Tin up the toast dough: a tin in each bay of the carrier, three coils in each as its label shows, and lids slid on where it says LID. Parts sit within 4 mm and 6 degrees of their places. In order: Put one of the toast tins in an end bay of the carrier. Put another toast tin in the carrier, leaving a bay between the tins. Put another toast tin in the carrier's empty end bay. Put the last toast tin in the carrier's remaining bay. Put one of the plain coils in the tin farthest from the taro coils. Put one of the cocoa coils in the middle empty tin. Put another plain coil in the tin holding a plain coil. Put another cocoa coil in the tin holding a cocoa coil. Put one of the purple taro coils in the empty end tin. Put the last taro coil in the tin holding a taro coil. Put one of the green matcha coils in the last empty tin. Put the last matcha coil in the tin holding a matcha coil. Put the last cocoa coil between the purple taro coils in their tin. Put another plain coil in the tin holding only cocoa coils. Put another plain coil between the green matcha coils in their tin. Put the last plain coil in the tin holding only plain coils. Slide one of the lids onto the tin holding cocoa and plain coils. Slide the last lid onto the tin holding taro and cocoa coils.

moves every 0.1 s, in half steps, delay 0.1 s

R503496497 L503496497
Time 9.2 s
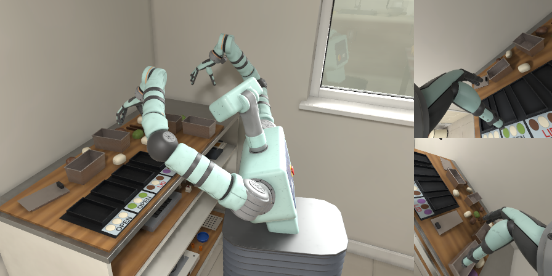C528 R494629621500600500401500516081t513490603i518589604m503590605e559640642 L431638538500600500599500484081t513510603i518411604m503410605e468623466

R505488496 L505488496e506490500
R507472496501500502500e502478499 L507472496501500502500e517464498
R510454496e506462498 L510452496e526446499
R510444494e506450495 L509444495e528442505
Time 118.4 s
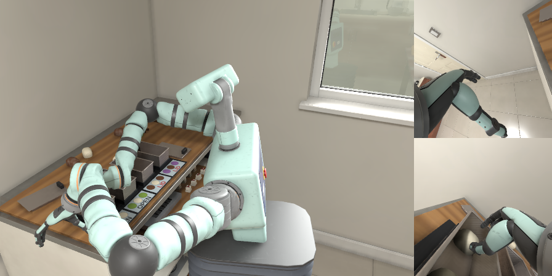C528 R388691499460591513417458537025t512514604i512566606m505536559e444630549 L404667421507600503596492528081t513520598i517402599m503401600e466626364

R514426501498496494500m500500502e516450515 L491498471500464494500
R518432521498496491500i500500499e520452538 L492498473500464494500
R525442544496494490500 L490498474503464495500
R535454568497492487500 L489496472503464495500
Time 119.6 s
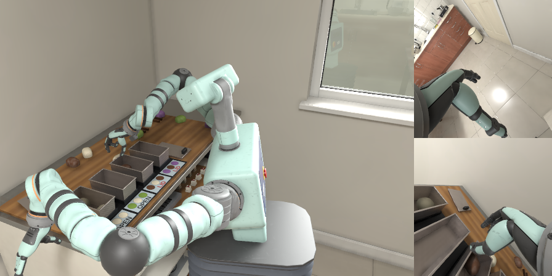C528 R412668538484599501404484523025t513514604i513566605m505536562e474615596 L396669402510597522540476588081t513520598i517402599m503401600e461625368

R549496590500492484500 L492502473504464499500
R545496585498492486500 L492504473507464499500
R541498578498492486500 L491506471507464499500
R533498562501494489500 L492508470506464500500
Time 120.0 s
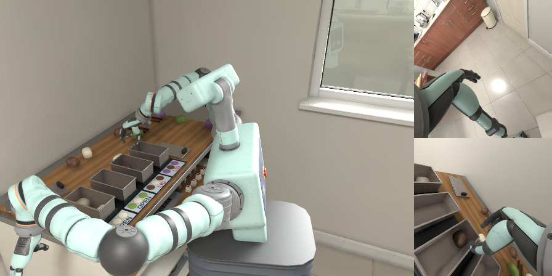C528 R422667557494600499402495516025t513514604i513566605m505536562e495619609 L393670396504596529514471595081t513520598i517402599m503401600e460625368

R524498543501496492500 L492508470506464500500
R514496522 L491510471506464500500
L492510473506464500500
L493514474506464500500e492498507
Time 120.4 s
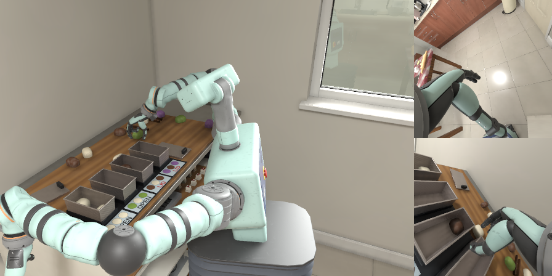C528 R426667565499600499401499514025t513514604i513566605m505536562e506621613 L391673389495594533487466593081t513520598i517402599m503401600e459625369

L493516474507464502500e494484511
L493518474505464503500e495474515
L495522476505464503500e496472517
L494528478505466503500e492478518
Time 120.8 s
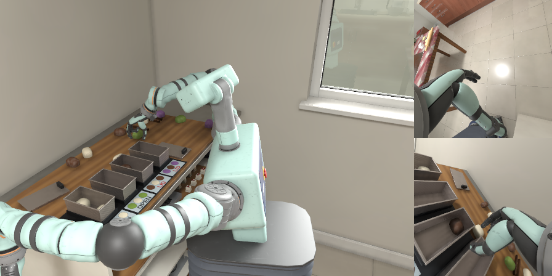C528 R426667565500600499401500514025t513514604i513566605m505536562e506621613 L388678384485592535462462584081t513520598i517402599m503401600e459622371

L496532480504468505500e489482518
R501498502 L498536486503474503500e489492515
L501536492501482502500e486500512
L502522496e491502508
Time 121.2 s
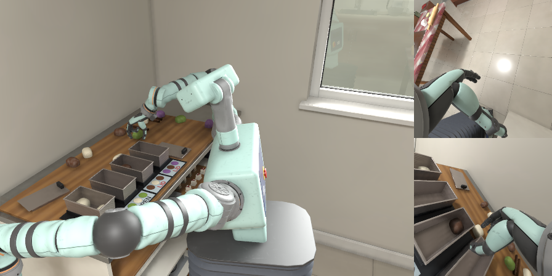C528 R426668565500600499401500514025t513514604i513566605m505536562e506621613 L387686380475591534446458573081t513520598i517402599m503401600e457618374

L503504500501498502500
hold
hold
L503496500
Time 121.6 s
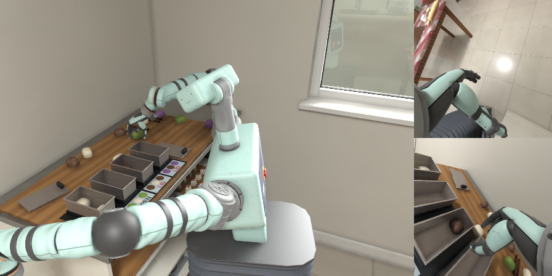C528 R426667565499600499401500514025t513514604i513566605m505536562e506621613 L387688380474590534444457571081t513520598i517402599m503401600e457618374

hold
R502498499
R502498499
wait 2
B500499497
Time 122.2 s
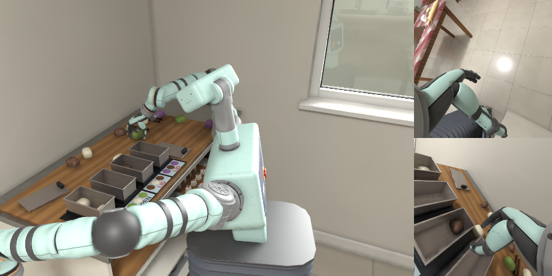C528 R426667565500600499401500514025t513514604i513566605m505536562e505621613 L386688380474590534444457571081t513520598i517402599m503401600e457618374

B501497488
B502494474
R501500504500498500500 B503490460
B504487449
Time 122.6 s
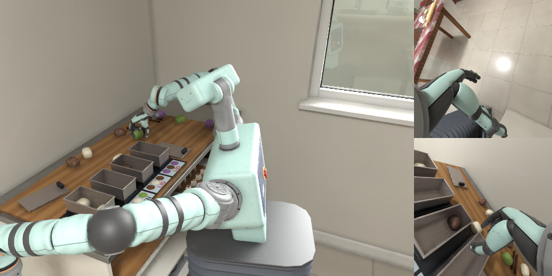C528 R429667570499600500402500518025t513514604i513566605m505536562e510621615 L382688386475590535447457573081t513520598i517402599m503401600e452618379

B505484440
B505483433
L504496499498500501500 B505482428
B504482427
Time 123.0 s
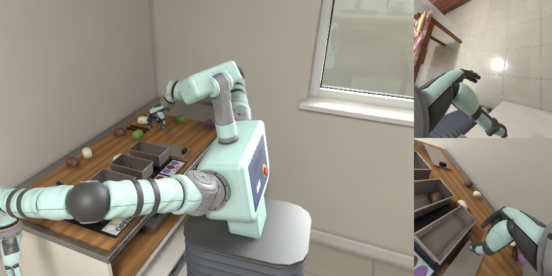C528 R446668595500600500406500535025t513514604i513566605m505536562e534621624 L366688422482590539461457582081t513520598i517402599m503401600e434618402

B504482429
R504496499 B505483434
B505485441
B504487450
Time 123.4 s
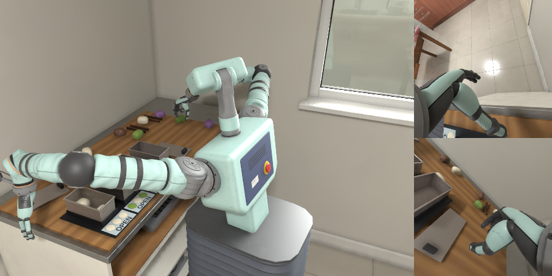C528 R472668619499600500416500554025t513514604i513566605m505536562e564621628 L357688467490591541480458588081t513520598i517402599m503401600e418618432

L500498497 B502490462
B501494475
B501498488
B501498492
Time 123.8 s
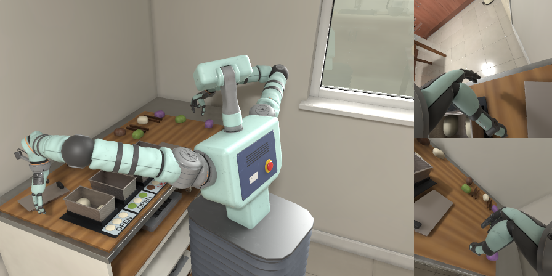C528 R489668630499600500423500564025t513514604i513566605m505536562e581621628 L356688494495591542491458590081t513520598i517402599m503401600e413618451

B502496484
B503493470
B504489457
B505486446
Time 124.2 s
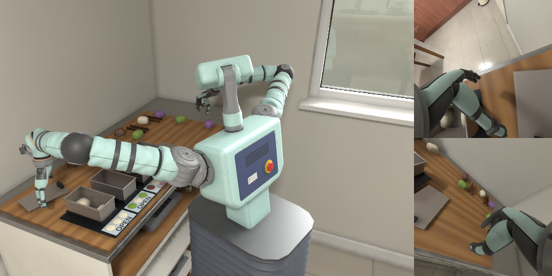C528 R495667633500600500427500568025t513514604i513566605m505536562e588621627 L355688504498590543496457590081t513520598i517402599m503401600e410618460

B506484437
B506482431
B507482429
B507482428
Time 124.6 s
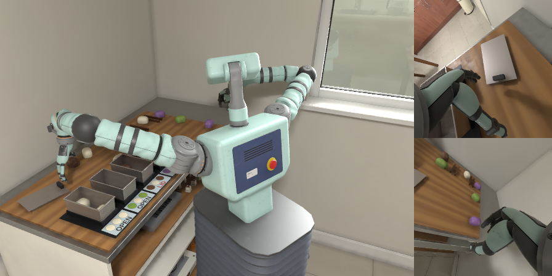C528 R524668645499600500441500581025t513514604i513566605m505536562e613621621 L362688545506591542513458590081t513520598i517402599m503401600e407618491

B506482430
B505483436
B505486444
B505489454
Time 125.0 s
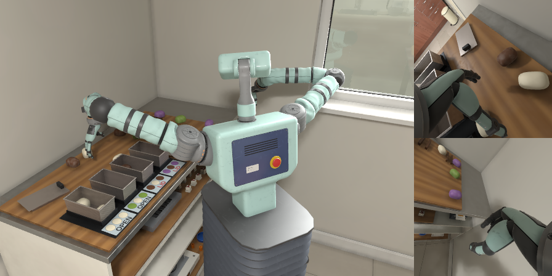C528 R558668652499600500459500591025t513514604i513566605m505536562e640621609 L379688588514591540532458585081t513520598i517402599m503401600e411618525

B503492466
B502495480
hold
hold
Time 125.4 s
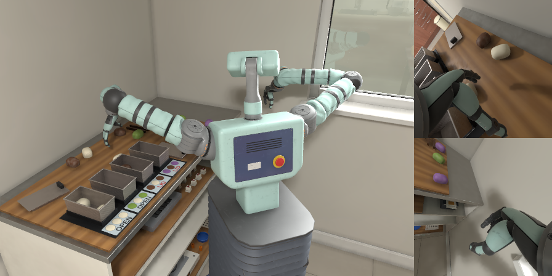C528 R575668652499600500469500595025t513514604i513566605m505536562e652621601 L390688608518591538541458581081t513520598i517402599m503401600e415618543

B500500500
Lm500503501
Lt500498502i499503502m500522502
Lt502495504i497506504m501549489
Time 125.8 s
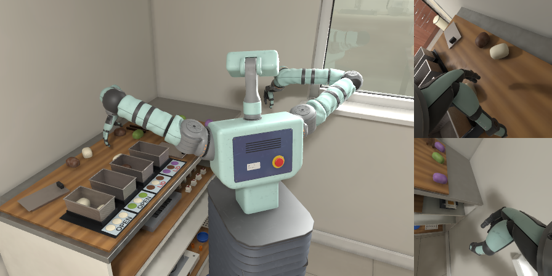C528 R575667652500600500470500595025t513514604i513566605m505536562e652621601 L390688609519591538541458581081t513520598i517402599m503401600e415618543

Lt502492504i496508504m502554474
Lt500492503i497507503m502539464
Lm501517476
Lt498498501
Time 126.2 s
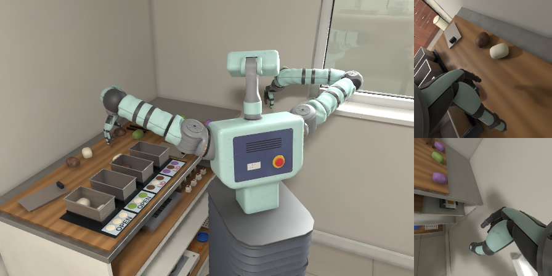C528 R575668652499600500470500595025t513514604i513566605m505536562e652621601 L390688609519591538541458581067t514513602i514409603m504458578e415618543

Lm500502494
Lm500500495
hold
hold
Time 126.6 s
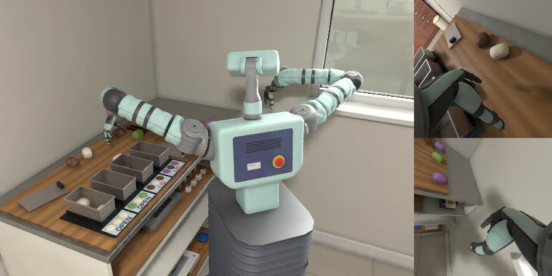C528 R575668652500600500470500595025t513514604i513566605m505536562e652621601 L390688609519591538541458581061t512511603i513411604m505464564e415618543

hold
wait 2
L483496483t500498501i499505502
L461496468t500493502i499511502
L444498454t500488501
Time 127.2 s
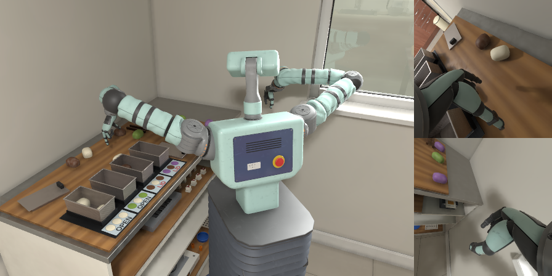C528 R575668652499600500470500595025t513514604i513566605m505536562e652621601 L387688607519591538541458581059t512510603i513413604m505463562e415619542

L429498443t500488501
L421498436t500491500i500503500
L420498435t500498500i500503500
L417496435t500498500i500504500
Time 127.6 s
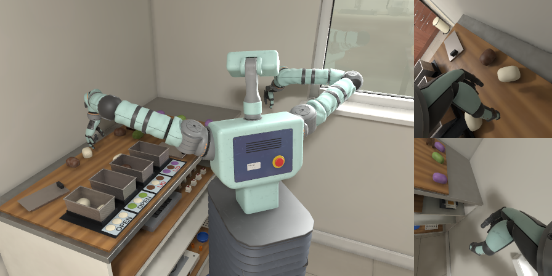C528 R575668652499600500470500595025t513514604i513566605m505536562e652621601 L371688594519590538541457581042t512497605i512423606m505463562e413622535

L417496435t500498500
L422496438t500500499i500500499
L429496443498498501500t501500500i500501500e492534512
L444498454t500495500i500506500m501501499e491534521
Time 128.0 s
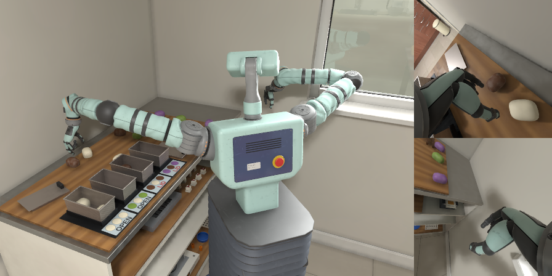C528 R575668652500600500470500595025t513514604i513566605m505536562e652621601 L353688580519590538541457581039t512496605i513425605m505463562e411626533

L460498466t500499500i500501500m500501500
L480496483i500499500
Lt500502500
hold
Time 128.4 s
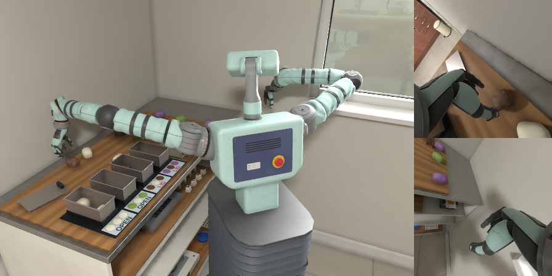C528 R575668652500600500470500595025t513514604i513566605m505536562e652621601 L345688574519591538540458581037t513495605i512427605m505464562e410631536

hold
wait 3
L504496499
hold
hold
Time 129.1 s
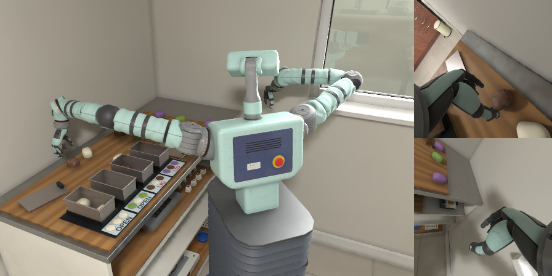C528 R575668652500600500470500595025t513514604i513566605m505536562e652621601 L345688574519591538540458581038t513495605i512426605m505464562e410631536

L504518505500504500500
L505542509
L506554510500504500500
L508552509
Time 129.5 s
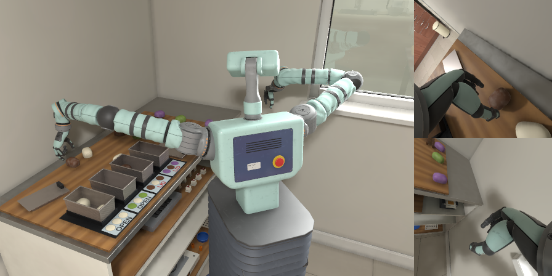C528 R575668652500600500470500595025t513514604i513566605m505536562e652621601 L346693576519591537542458581038t513495605i512426605m505464562e410633537

L508542506
L507530505
L505512503
L504500499
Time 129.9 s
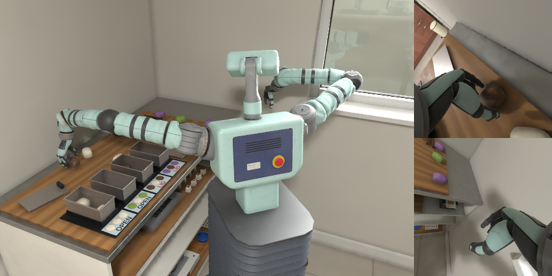C528 R575668652500600500470500595025t513514604i513566605m505536562e652621601 L347703578520591537543458580038t513495605i512426605m505464562e409637539

hold
hold
Lt500498500i500502500
Lt500496500i500505500
hold
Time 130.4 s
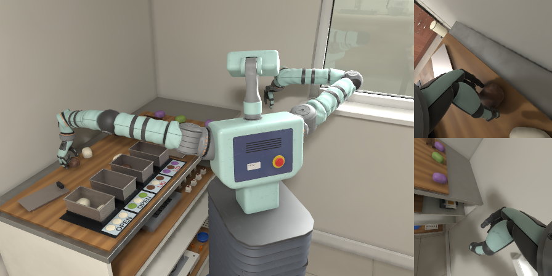C528 R575668652500600500470500595025t513514604i513566605m505536562e652621601 L347704578520591537543458580037t513495605i513427605m505464562e409637539

Lt500497500i500505500
Lt500497500i500505500
Lt500497500i500505500
Lt500496500i500505500
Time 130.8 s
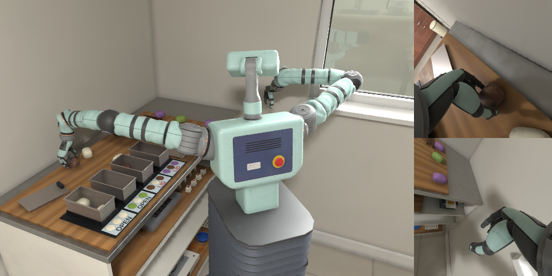C528 R575668652500600500470500595025t513514604i513566605m505536562e652621601 L347704578520591537543458580029t513491605i513434605m505464562e409637539

Lt500496500i500505500
Lt500501500i500501500
Lt500496499i500504499m500500499
Lt500495499i500505499m501500498
Lt500493499i500506499m501500497
hold
Li501506500m500500497
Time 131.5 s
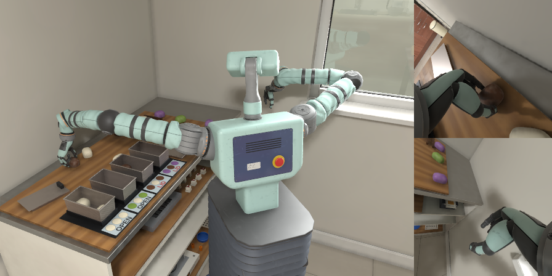C528 R575668652500600500470500595025t513514604i513566605m505536562e652621601 L347704578520591537543458580025t513488604i512437605m506464560e409637539

hold
Li501506499m500500498
L502490499
L502480499m500499498
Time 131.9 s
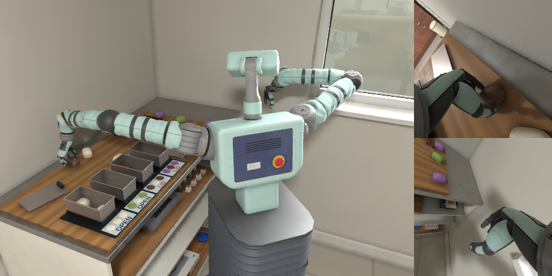C528 R575668652500600500470500595025t513514604i513566605m505536562e652621601 L347704578520591537543458580024t513488604i513438605m506464557e409637539

L504468499
L504458499501502502500
L503446497501508502500
L506440498500512500500
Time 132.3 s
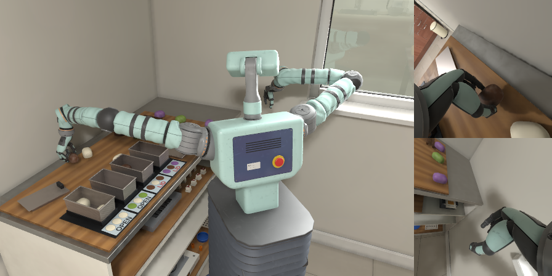C528 R575668652500600500470500595025t513514604i513566605m505536562e652621601 L347697578520591537544458579024t513487604i513439605m506463556e409635538

L516448497500518500500
L526460496500524500500
L537468497500528500500
L544472499500534500500
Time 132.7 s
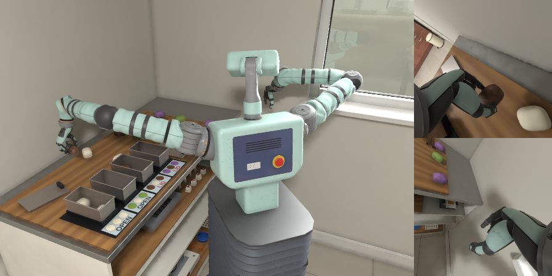C528 R575668652500600500470500595025t513514604i513566605m505536562e652621601 L351687577525591533556458572024t513487604i513439605m506463556e410629532

L548476498502538499500
L550480496502536499500
L550484496499536498500
L551486498499538498500
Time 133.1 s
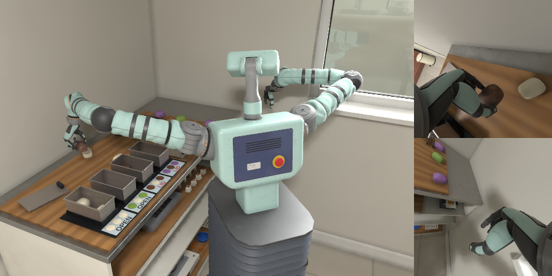C528 R575668652500600500470500595025t513514604i513566605m505536562e652621601 L361683577533591526573458554024t513487604i513439605m506463556e410626520

L553488497500538500500t501494500
L553488497502538499500
L553488497500536497500
L554490498499536498500
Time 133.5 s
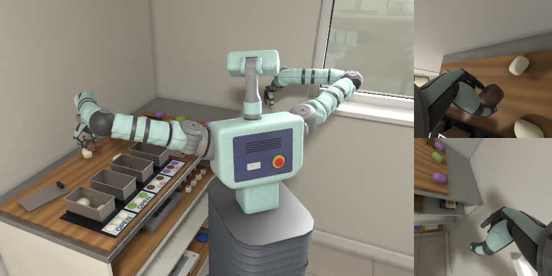C528 R575668652500600500470500595025t513514604i513566605m505536562e652621601 L373681576539591515586458530023t513486604i513438605m506463556e412626511

L552492499500538500500
L551492498502538499500
L553492497500536497500
L554492498499536498500
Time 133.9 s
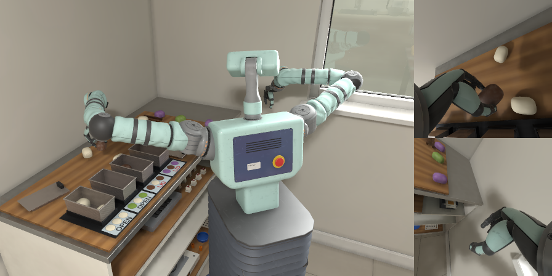C528 R575668652500600500470500595025t513514604i513566605m505536562e652621601 L384680576541591503591458504023t513486604i513438605m506463556e413626505

L554492498500536500500
L554492498500538500500
L553494497502538499500
L554494498500536497500
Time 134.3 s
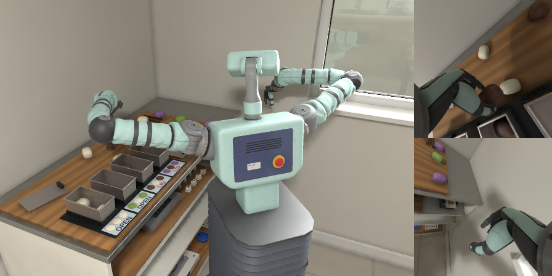C528 R575668652500600500470500595025t513514604i513566605m505536562e652621601 L396679575540591490589459478023t513486604i513438605m506463556e414627501

L556494497499536498500
L556494497500538500500e501508492
L556494497500538500500e500510494
L556496497500536500500
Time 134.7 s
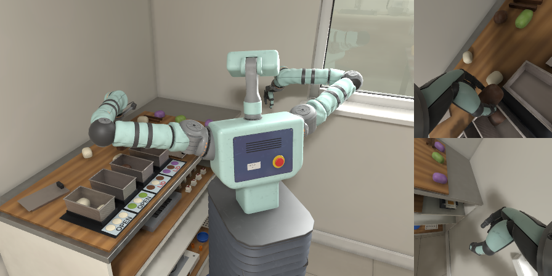C528 R575668652500600500470500595025t513514604i513566605m505536562e652621601 L408679575536591479579459454023t513486604i513438605m506463556e415628498

L554498498499536498500
L554494498500538497500
L556496497502538499500
L557496495500536500500
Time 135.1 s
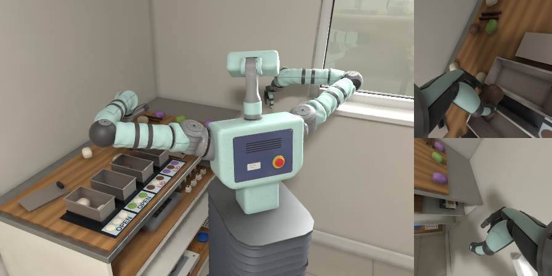C528 R575668652500600500470500595025t513514604i513566605m505536562e652621601 L419679574528591470562459434023t513486604i513438605m506463556e415628497

L556496497499536498500
L556496497499536498500
L553496497500536500500
L550498496502532499500
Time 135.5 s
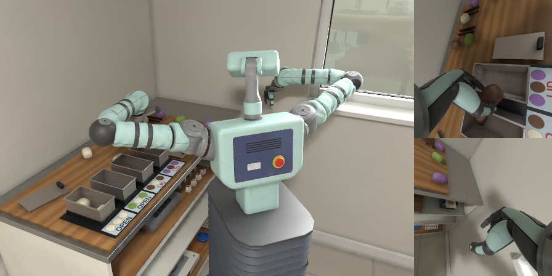C528 R575668652500600500470500595025t513514604i513566605m505536562e652621601 L431679573518591463541458419023t513486604i513438605m506463556e415628498

L540498497500526497500
L529496496499518498500
L516496497500510500500
hold
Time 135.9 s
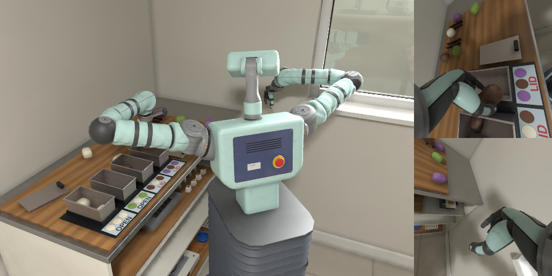C528 R575668652500600500470500595025t513514604i513566605m505536562e652621601 L439679573512591460526458413023t513486604i513438605m506463556e415627500

hold
hold
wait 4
B500500502
B501499510
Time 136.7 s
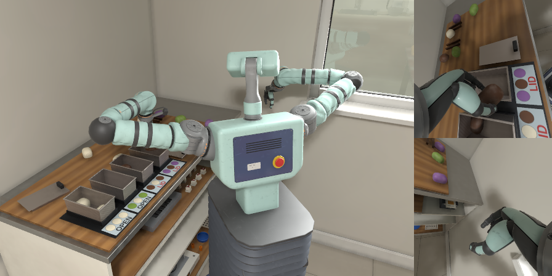C528 R575668652499600500469500595025t513514604i513566605m505536562e652621601 L439679573512591460526458413023t513486604i513438605m506463556e415627500

L499498498 B503497521
Lt499496499i500506499 B505496531
B506495541
B507494550
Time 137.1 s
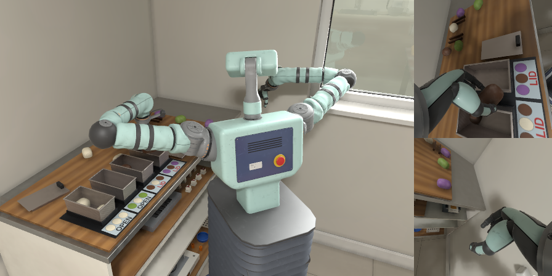C528 R566668656499600500462500593025t513514604i513566605m505536562e648621609 L436679567515591461532458415023t513486604i512439605m506463556e417627493

B508493558
B509493565
B510492570
L502496499 B510492574
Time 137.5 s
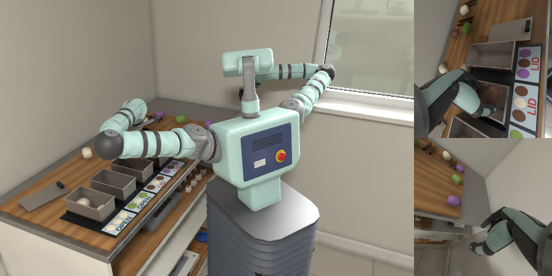C528 R542668662499600500446500584025t513514604i513566605m505536562e632621630 L431679550522591465548459422023t512486604i512439605m506463556e425627476

B511491577
B511491577
B511491577
B511492574
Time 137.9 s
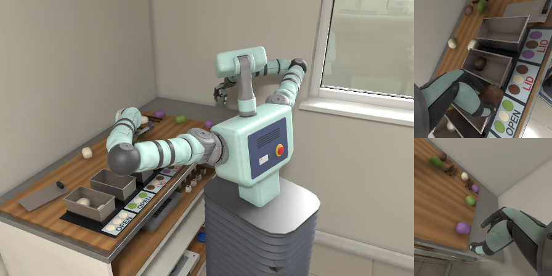C528 R511668663500600500428500569025t513514604i513566605m505536562e607621653 L430679529529591471564458436023t512486604i512439605m506463556e441627455

B510492570
B509492565
B508493559
B507494551
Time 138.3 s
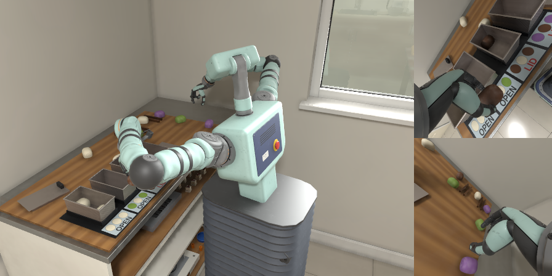C528 R484668658500600500415500552025t513514604i513566605m505536562e579621668 L432679509535591478577458451023t512486604i512439605m506463556e460627439

B506495542
B505496532
B503498521
B501499511
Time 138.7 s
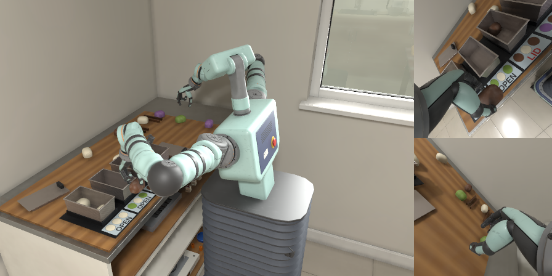C528 R469668653500600500409500542025t513514604i513566605m505536562e560621675 L436679499537591482582458460023t512486604i512439605m506463556e473627432

hold
hold
hold
hold
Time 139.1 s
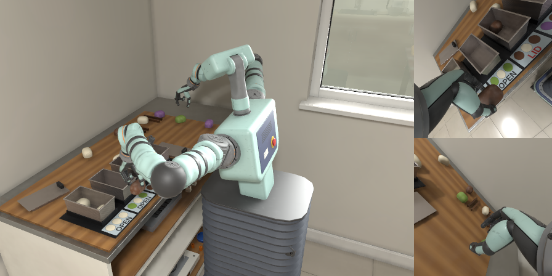C528 R468667652499600500409500541025t513514604i513566605m505536562e557621675 L436679497538591482582459461023t512486604i512439605m506463556e475627431

L500498503
L497496518
L493496538
L490498559
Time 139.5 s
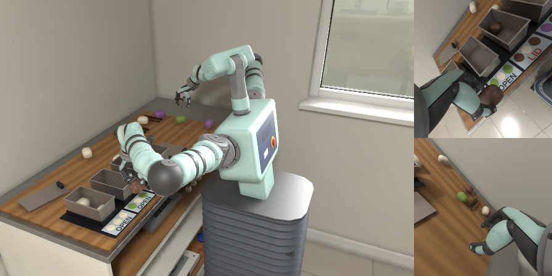C528 R468668652500600500409500541025t513514604i513566605m505536562e557621675 L436679500538591482582458461023t512486604i512439605m506463556e473626432

L486498576
L484498585
L482498589
L481498591
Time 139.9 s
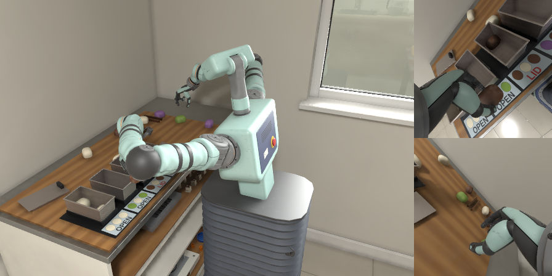C528 R468668652500600500409500541025t513514604i513566605m505536562e557621675 L432679517538591482582458461023t512486604i512439605m506463556e457622443

L481498591
L482498589e444482588
L484500588
L484500580
